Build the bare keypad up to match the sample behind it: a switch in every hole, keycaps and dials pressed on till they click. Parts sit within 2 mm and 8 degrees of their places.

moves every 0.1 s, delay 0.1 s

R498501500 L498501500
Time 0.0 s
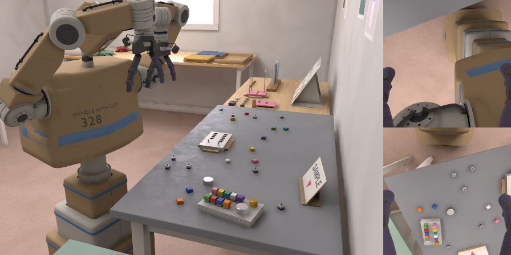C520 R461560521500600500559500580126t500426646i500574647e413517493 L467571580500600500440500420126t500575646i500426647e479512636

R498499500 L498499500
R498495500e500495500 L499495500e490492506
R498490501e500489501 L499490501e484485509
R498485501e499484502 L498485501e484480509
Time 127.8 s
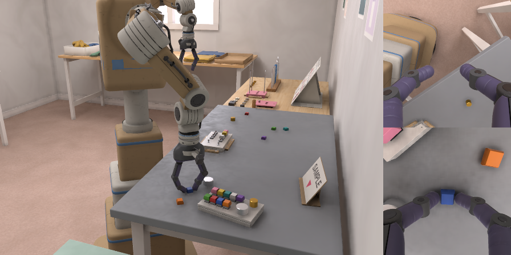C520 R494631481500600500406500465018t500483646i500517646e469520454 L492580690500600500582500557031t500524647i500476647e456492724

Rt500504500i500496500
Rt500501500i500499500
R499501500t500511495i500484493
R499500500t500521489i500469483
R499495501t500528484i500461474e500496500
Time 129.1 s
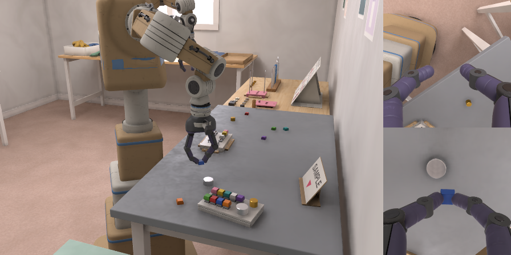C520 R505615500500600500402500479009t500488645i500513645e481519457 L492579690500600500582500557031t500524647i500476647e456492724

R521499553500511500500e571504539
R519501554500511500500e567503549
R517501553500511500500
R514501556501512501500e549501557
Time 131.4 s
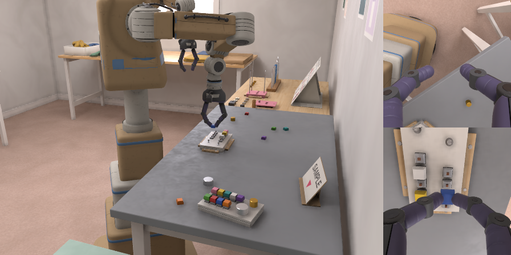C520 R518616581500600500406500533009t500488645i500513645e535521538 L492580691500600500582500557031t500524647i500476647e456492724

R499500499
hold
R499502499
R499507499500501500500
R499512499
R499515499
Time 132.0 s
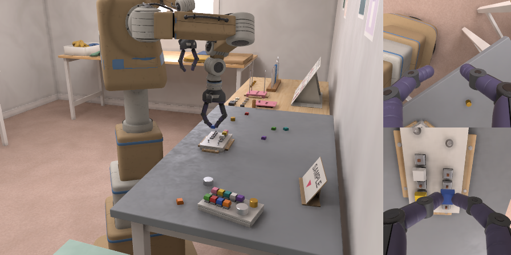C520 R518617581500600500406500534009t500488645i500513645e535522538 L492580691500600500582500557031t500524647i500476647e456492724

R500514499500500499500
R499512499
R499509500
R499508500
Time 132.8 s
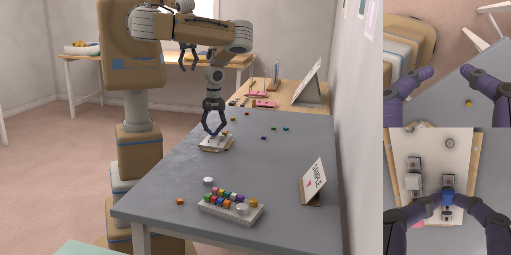C520 R518625581500600500406500534009t500488644i500513645e534528539 L492580691500600500582500557031t500524647i500476647e456492724

hold
R499509498
hold
Rt500520490i500470484
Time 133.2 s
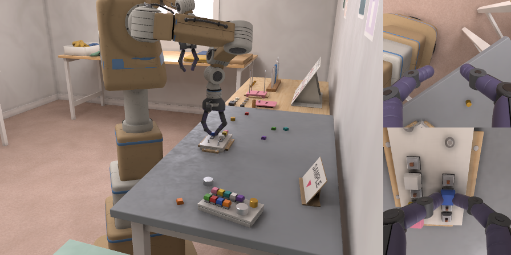C520 R518625581500600500406500534009t500488644i500513645e534528539 L492580691500600500582500557031t500524647i500476647e456492724

R499506498t500507497i500489496
R499502498t500499500i500501500
R499500498t500497500i500502500
R499497498t500496500i500503500
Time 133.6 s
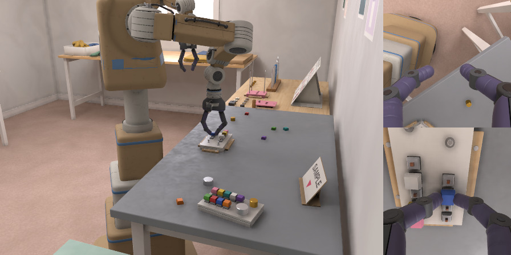C520 R518625581500600500406500534012t500487644i500515645e534528539 L492580691500600500582500557031t500524647i500476647e456492724

R499490499
R499485498t500499500
R499484490500499500500t500498501i500502501
R500486481500498500500t500497501i500503501
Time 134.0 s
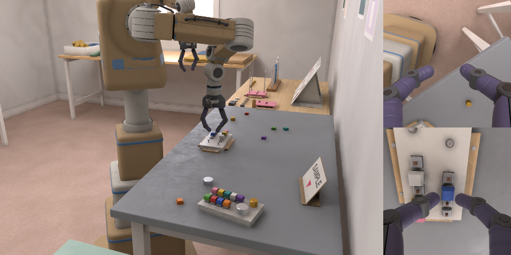C520 R518621581500600500406500534018t500483644i500518645e534525538 L492580691500600500583500557031t500524647i500476647e456492724

R500488468500496500500t500497501
R500491457500494500500t500497501e501488460
R499496446500493501500e497491449
R497499442499492501500e493494443
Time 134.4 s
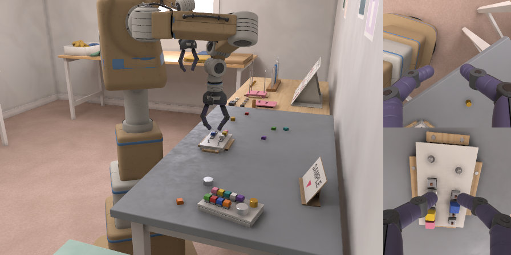C520 R518615568501600500404501529024t500480646i500520646e535520525 L492580691500600500582500557031t500524647i500476647e456492724

R494501440499492500500e487498440
R493501441500492500500e479498438
R490501440500492500500
R488501441500492500500
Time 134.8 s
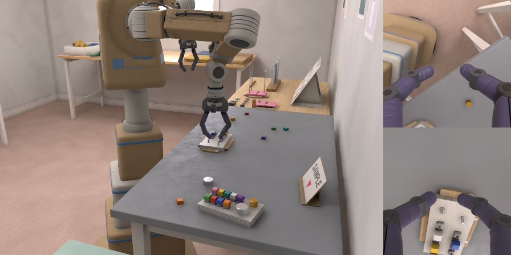C520 R517614543500600500401500517025t500479646i500520646e530518499 L492580691500600500582500557031t500524647i500476647e456492724

R486501443499493500500
R484501443499493500500
R482501443499492500500
R480501443499492500500
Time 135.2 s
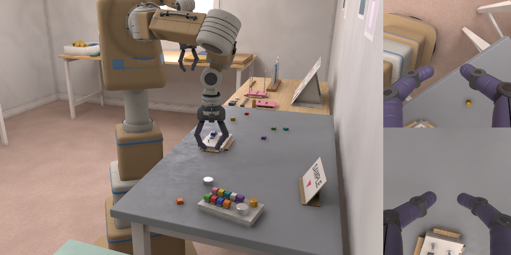C520 R511614518500600500400500506025t500479646i500520646e509519471 L492580690500600500582500557031t500524647i500476647e456492724

R478501444499492500500
R475502445500492500500e418502476
R474501447500492500500e425498489
R473501445499492500500e429494495
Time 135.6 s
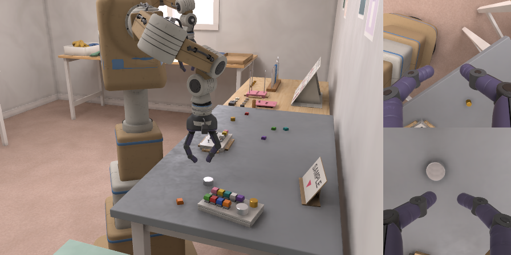C520 R503615494500600501400500494025t500479646i500520646e475521455 L492579690500600500582500557031t500524647i500476647e456492724

R474504451499492499500
R476507459499493499500
R481509469499495500500
R485510477499496500500
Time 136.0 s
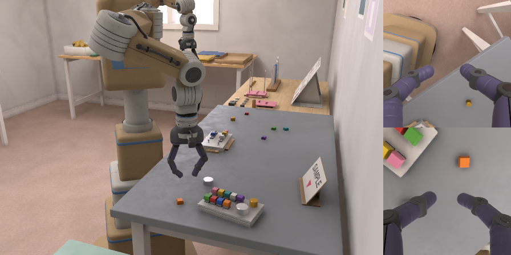C520 R492616473500600501401500483025t500479646i500520646e450518455 L492579690500600500582500557031t500524647i500476647e456492724

R490509486
R494507492499499500500
R497504496
hold
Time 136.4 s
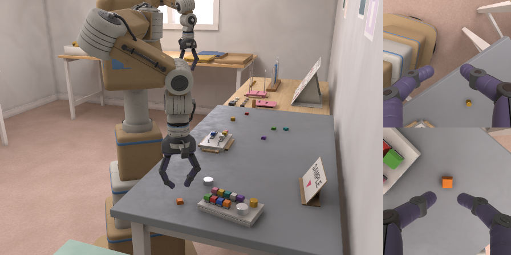C520 R487619465500600500402500480025t500479646i500520646e445518456 L492579690500600500582500557031t500524647i500476647e456492724

hold
hold
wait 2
R500501502
hold
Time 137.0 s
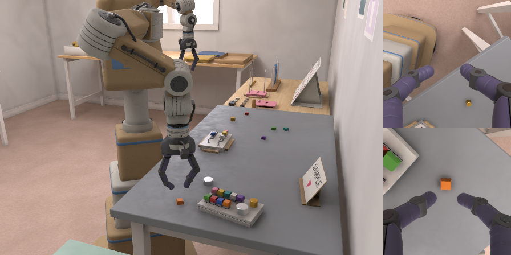C520 R487619465500600500402500480025t500479646i500520646e445518456 L492579690500600500583500557031t500524647i500476647e456492724

hold
hold
R500510500e502507500
R500520500e505511499
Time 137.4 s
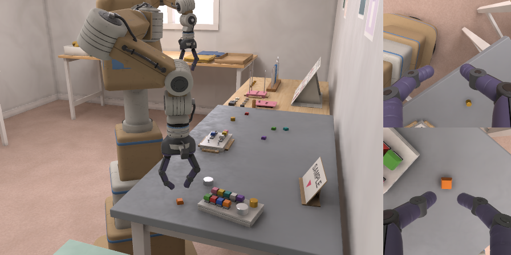C520 R487620465500600500402500479025t500479646i500520646e445518456 L492579690500600500582500557031t500524647i500476647e456492724

R500524500e508512499
R500522500
R500517500
R500511500
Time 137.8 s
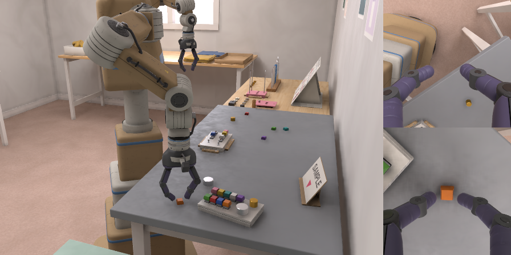C520 R488629465500600500402500479025t500479646i500520646e449523456 L492579690500600500582500557031t500524647i500476647e456492724

R499506500
hold
hold
R499501500500499500500t500504500i500496500
hold
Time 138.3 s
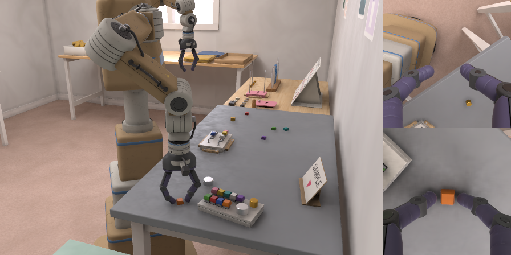C520 R488631465500600500402500479025t500479646i500520646e450523455 L492579690500600500582500557031t500524647i500476647e456492724

Rt500505500i500496500
R499500501t500504500i500496500
Rt500504500i500496500
Rt500505500i500496500
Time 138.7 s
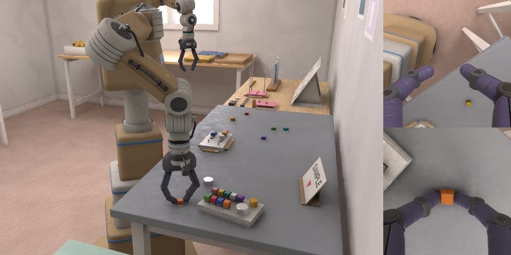C520 R488631465500600500402500479016t500484646i500516646e450523455 L492580690500600500582500557031t500524647i500476647e456492724

Rt500505498i500492497
Rt500516492i500477488
R499496500t500525486i500463477
R500488501t500526485i500461475
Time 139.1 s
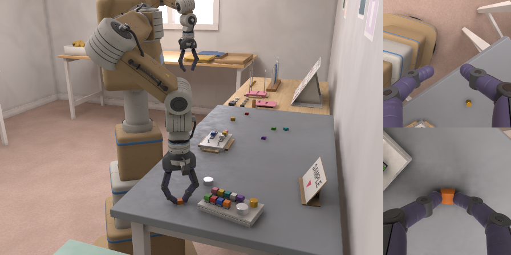C520 R488631466500600500402500479011t500486646i500514646e450523455 L492579690500600500583500557031t500524647i500476647e456492724

R504476508500501500500t500526485
R510469517500503500500
R517474529500505500500e515497497
R523482540500506500500e533502495
